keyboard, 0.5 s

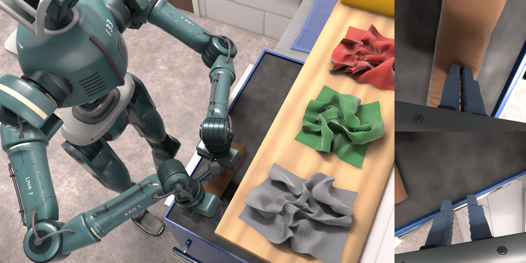R -58 940 280, 40 88 -24, 77 -47 -44, 19. L -48 1001 458, 1 100 0, -86 1 50, 4. Base. Camera 1417, -10 86 50, 99 12 0

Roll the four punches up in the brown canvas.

L> a10 w5 z3
